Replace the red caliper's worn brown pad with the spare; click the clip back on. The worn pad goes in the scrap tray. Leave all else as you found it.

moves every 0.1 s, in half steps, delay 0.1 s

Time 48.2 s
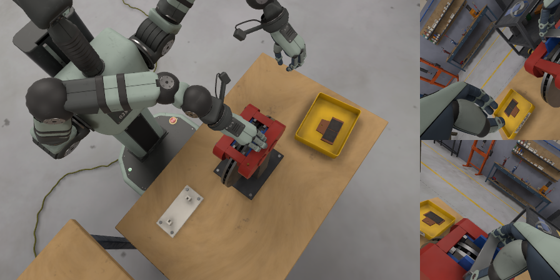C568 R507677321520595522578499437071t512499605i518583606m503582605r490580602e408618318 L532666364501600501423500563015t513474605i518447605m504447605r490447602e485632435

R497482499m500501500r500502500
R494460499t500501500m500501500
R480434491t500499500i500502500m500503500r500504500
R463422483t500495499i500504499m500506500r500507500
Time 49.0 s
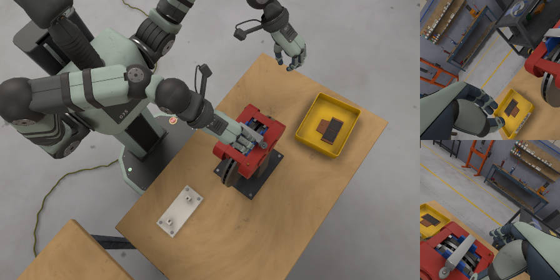C568 R495660315520595523578499437081t512492604i518588605m503589605r489589602e394611314 L532666364501600501423500563015t513474605i518447605m504447605r490447602e485632435

R430476468e447500446
R454484479e468504464
R478492490e487502482
Re499502494
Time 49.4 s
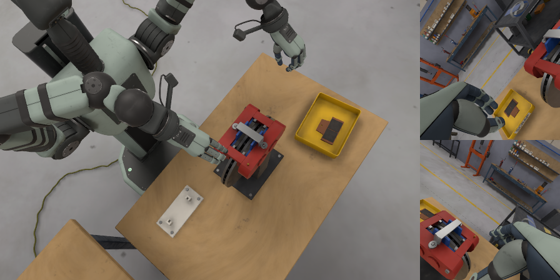C568 R481655308520595523578499437081t512490603i518588605m503590605r489590602e381611303 L532666363501600501423500563015t513474605i518447605m504447605r490447602e485632435

hold
hold
hold
hold
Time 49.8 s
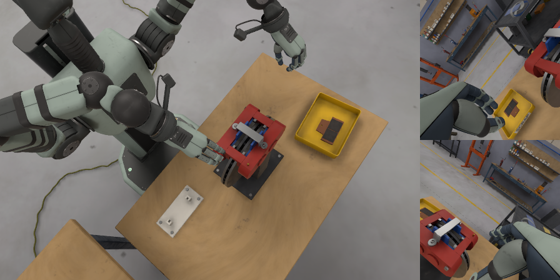C568 R480655307520595523578499437081t512490603i518588605m503590605r489590602e381611303 L532666364501600501423500563015t513474605i518447605m504447605r490447602e485632435

hold
hold
hold
hold
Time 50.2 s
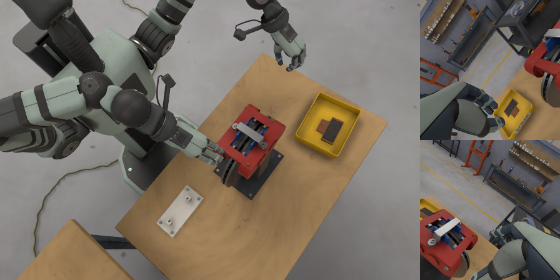C568 R480655307520595523578499437081t512490603i518588605m503590605r489590602e381611303 L532666363501600501423500563015t513474605i518447605m504447605r490447602e485632435

hold
hold
hold
hold
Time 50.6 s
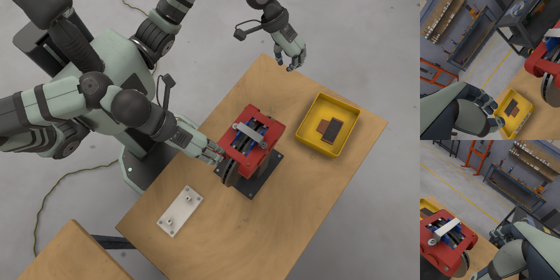C568 R480655307520595523578499437081t512490603i518588605m503590605r489590602e381611303 L532666363501600501423500563015t513474605i518447605m504447605r490447602e485632435

done
